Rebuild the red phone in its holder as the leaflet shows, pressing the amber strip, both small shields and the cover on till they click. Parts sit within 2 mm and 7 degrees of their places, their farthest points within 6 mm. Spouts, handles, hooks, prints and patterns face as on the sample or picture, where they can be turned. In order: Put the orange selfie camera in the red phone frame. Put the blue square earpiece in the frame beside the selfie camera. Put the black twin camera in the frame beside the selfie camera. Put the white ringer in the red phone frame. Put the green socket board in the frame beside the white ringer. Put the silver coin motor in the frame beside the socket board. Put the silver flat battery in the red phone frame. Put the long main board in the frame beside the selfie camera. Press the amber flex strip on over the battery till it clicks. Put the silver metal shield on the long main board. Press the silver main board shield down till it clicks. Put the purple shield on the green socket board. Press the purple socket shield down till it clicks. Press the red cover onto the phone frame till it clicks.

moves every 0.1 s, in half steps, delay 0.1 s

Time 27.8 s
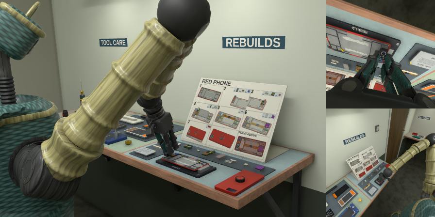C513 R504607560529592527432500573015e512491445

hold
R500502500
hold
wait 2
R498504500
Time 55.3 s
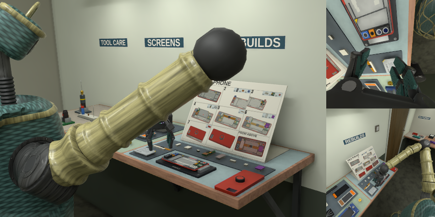C513 R490607574490593536404501470065e532514446

R438502550500444502500e527532572
R444502544498450502500e523530570
R452502536500458502500e518528562
R468506524500472502500e514522540
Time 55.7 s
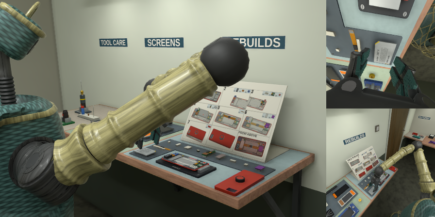C513 R478607584477593528422499437065e537520461

R484508512500486502500
R494510504
R498510500
R500510500
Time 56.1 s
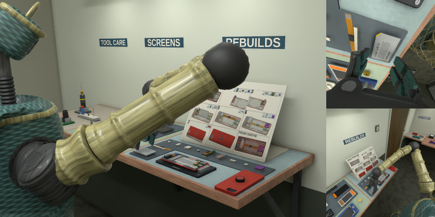C513 R476609585474593527426499432065e538522464

R502508500
R500506500
hold
hold
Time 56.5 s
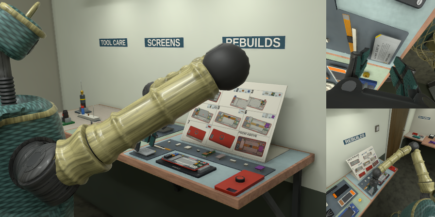C513 R476611585474593527426499432065e538522465

hold
R500504500
R500508500
R498510502500498498500
R498508502
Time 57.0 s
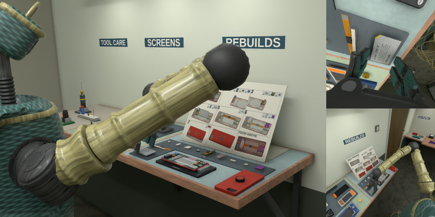C513 R476612585474593527427499432065e538522465

R498506500500500500500
hold
hold
R500500502500500500483
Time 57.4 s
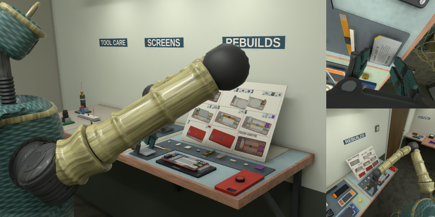C513 R476613585474593527427499432065e538522465

hold
R500500500
hold
hold
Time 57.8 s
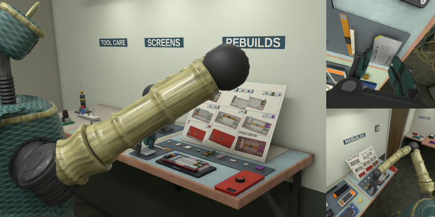C513 R476613585474593527427499432055e538523466

R500496500
R500488500500500500504
R500476500
R502470496
R516474484e502504468
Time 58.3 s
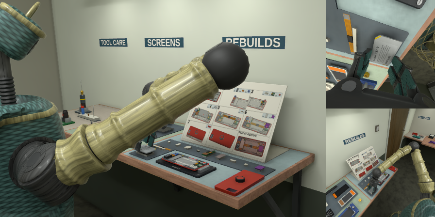C513 R476609585474593527427499432055e538521464

R534484468e510518448
R554492448e513528424
R571496435e511534404
R577500427e507540396
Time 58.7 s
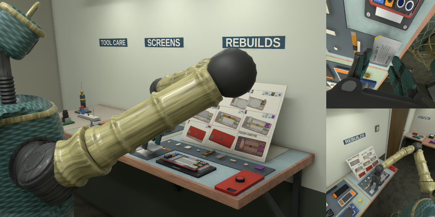C513 R488606575474593527427499432055e540527448

R579502425e503542396
R577500425e497544400
R577498425e493544406
R571500431e491540416
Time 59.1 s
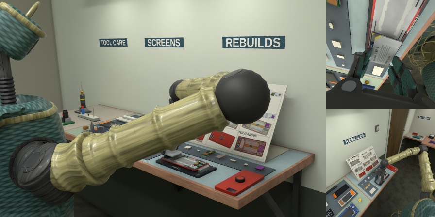C513 R505607558474593527427499432055e540537425

R562502440e489534430
R542504462e492524456
R522506482
R506506494
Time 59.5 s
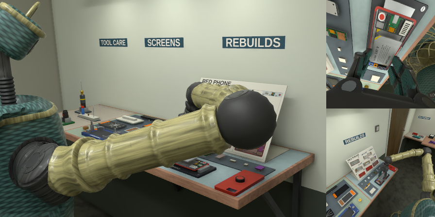C513 R515608549474593527427499432055e539543414

R500506500
R500504500
hold
R498500502
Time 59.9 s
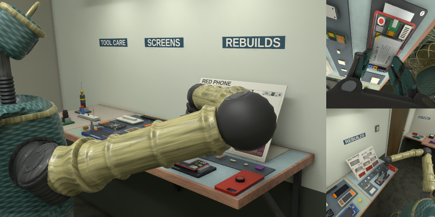C513 R515609549474593527427499432055e539543414

hold
hold
R500500500
hold
hold
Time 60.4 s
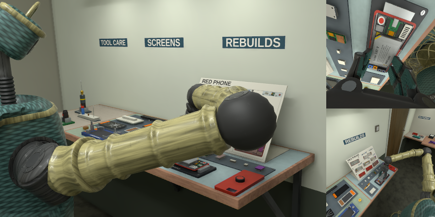C513 R515609549474593527427499432055e539543414

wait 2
R498502500
R498506500
R498508500
R498506502
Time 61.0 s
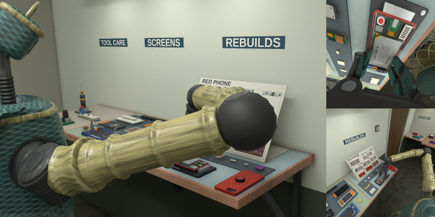C513 R515610549474593527427499432055e539543414

R500504502
R500502500
hold
R498500500500500498510
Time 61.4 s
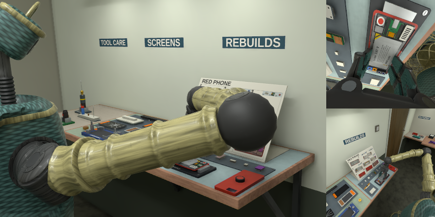C513 R515611549474593527427499432055e539544415

R498500502500500498506
R500500502500500500500
R500500500
hold
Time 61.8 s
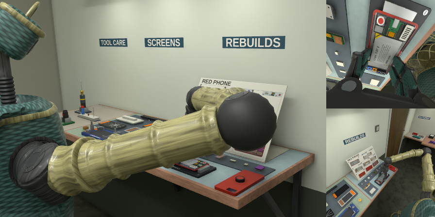C513 R515611549474593527427499432061e539544415

hold
hold
hold
R500494500
R500490502
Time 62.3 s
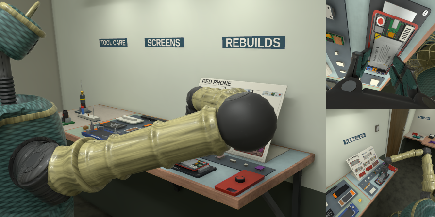C513 R515611549474593527427499432061e539543414

R502484504
R510482508496500498511
R532488520490500492500
R556500536484500486500e509464568
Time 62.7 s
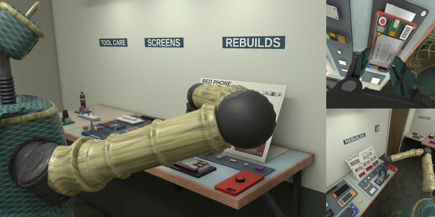C513 R517608550476594525427499432069e539540418

R576506551478500480500e513458594
R588510557474500476500e511454610
R588508557476500476500e505456610
R578508551478500478500e501464600
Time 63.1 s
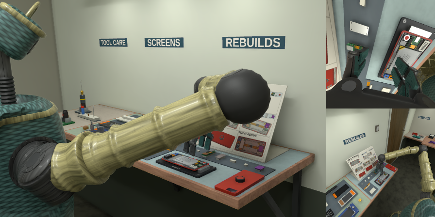C513 R534609561490599509427499432072e541531440

R554508534484500484500
R530512520490502490500
R514512508
R504510502
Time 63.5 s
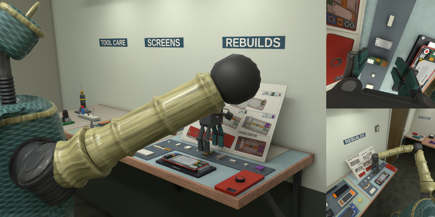C513 R544611568499600499426499432072e541528451

R500510500
R498510500
hold
hold
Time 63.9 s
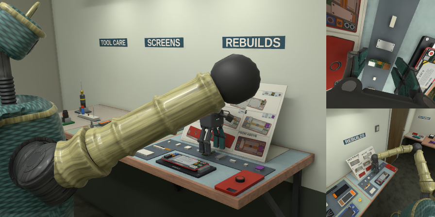C513 R544613568500600499426499432072e541528451

R500500500
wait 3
R500502500
R500506500500498500500
R500510500
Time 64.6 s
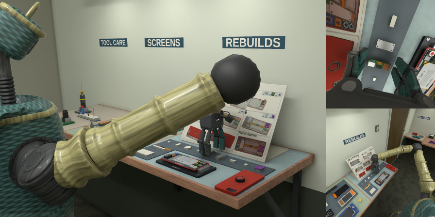C513 R544614568500600499426499432072e541529451

R500510498
hold
R498502500
hold
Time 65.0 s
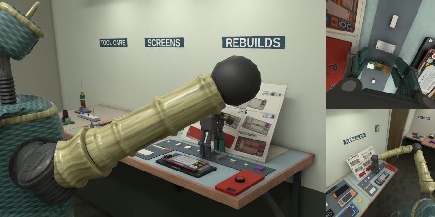C513 R544616568500600499427499432072e542529451

R498500502500500500486
hold
hold
R500500500
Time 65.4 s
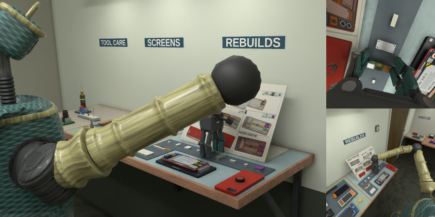C513 R544616568500600499427499432062e542529451

hold
R500494500
R500488500
R498478500
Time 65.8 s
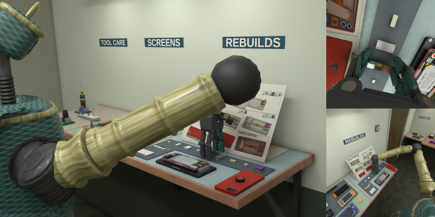C513 R544615568500600499427499432062e541528451

R494472500e496494494
R480474494e496494490
R462482486e494490484
R438490474e490486476
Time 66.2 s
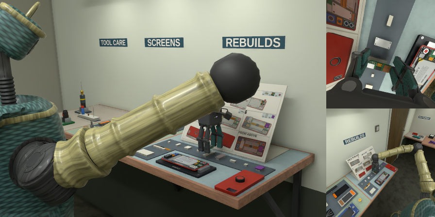C513 R540610566500600499427499432062e540527449

R416496465e488486470
R406498463e488486470
R404500463e488486474
R414500467e490488480
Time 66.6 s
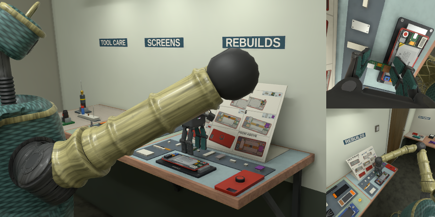C513 R521609558500600500427500432062e537523442

R430500471e492492486
R456502482
R480504492
R494504500
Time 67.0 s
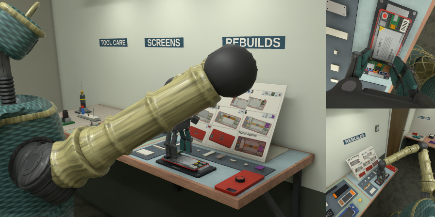C513 R511609554500600499427500432062e536522440

hold
R500502500
hold
hold
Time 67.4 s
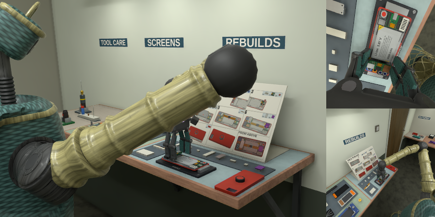C513 R511610553500600499427499432062e536522440

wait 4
R498502502
R498504502
R500510500
R500512500
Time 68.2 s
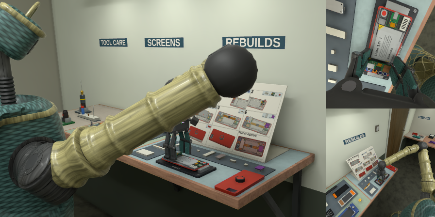C513 R511611554500600499427499432062e537522441

R500510500
R498506500
R498504500
hold
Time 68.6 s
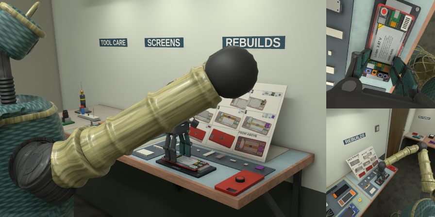C513 R510613554500600499427499432062e537523441

R500502502
R500502502500500500510
R500502502500500500505
R500502500
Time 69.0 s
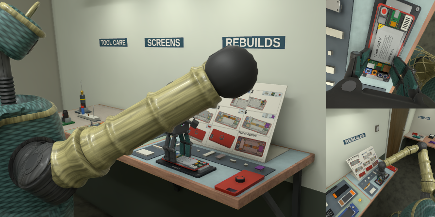C513 R511613554500600499427499432069e537523441

hold
hold
hold
R500496500
R500490500
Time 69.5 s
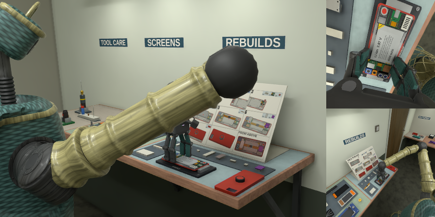C513 R511613554500600499427499432067e537523441

R498482504500502500500
R496478508502506500460
R494484522506520500500e496492508
R490492538510534500500e496488520
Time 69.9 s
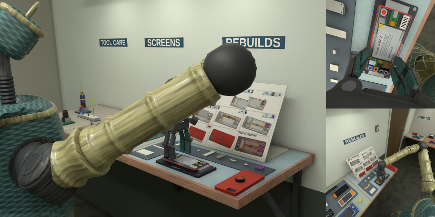C513 R510609556500600501422501437056e536521442

R486496552514546500500e494480532
R484496560516552498500e490472538
R482496562518556498500e486468542
R481496564520556500500e482466544
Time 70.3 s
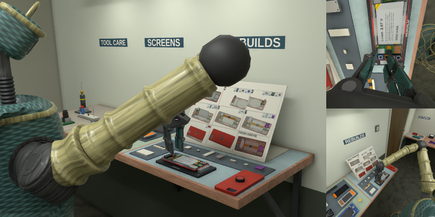C513 R507609568503599512404507471027e534515450

R483496564520556500500e478462548
R484496562518556500500e474458554
R484496562518558500500e470456558
R484494562518558498500e464454562
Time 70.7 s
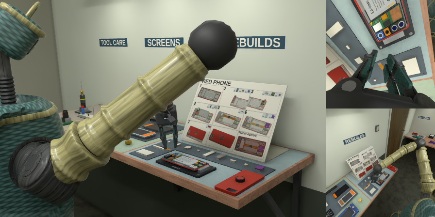C513 R503608582511597522401508515027e528506462

R484496562518556498500e457454568
R484496560520554498500e453454570
R484498558518552500500e453456570
R484498552516548500500e453464568
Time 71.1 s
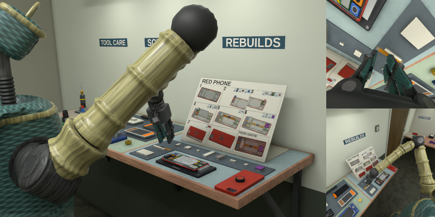C513 R500607595522593528416504554027e518496477

R490504536512534500500
R494510518506518500500
R498516506502508500500
R500520502
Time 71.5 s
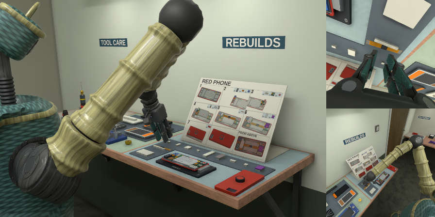C513 R498609600527592528427501568027e513493485

R500518500
R500514498
R500508500
R498504500
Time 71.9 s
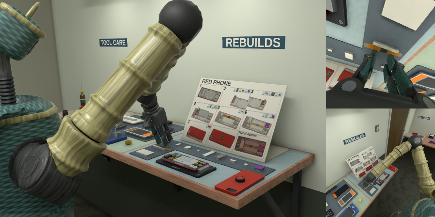C513 R498612600528592528427501568027e513494487

hold
R500500500
hold
hold
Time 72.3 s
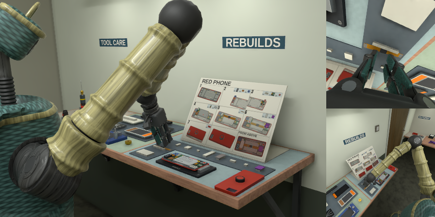C513 R498613600528592528427501568027e513494487

R500502500
R500506500
R500510502
R500510502
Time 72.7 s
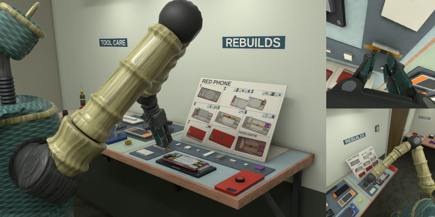C513 R498614600528592528427501568027e513494488

R500506500e506504502
Re506504500
R500502500
hold
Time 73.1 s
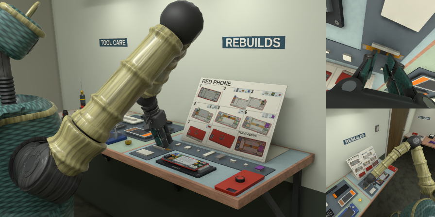C513 R498615600528592529427501568027e514495488

R500502500500500500490
R500502500500500500490
R500502500500500500490
R500502500500500500492
hold
